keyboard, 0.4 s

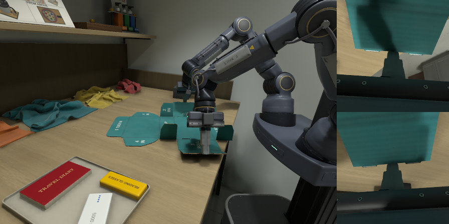R 109 315 1009, -2 87 49, -100 0 -3, 0. L 129 316 487, 2 87 -49, 100 0 5, 0. Base. Camera 363, 1 36 93, 100 -4 0

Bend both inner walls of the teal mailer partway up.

R> a2 r5 w6 L> a1 r4 s6
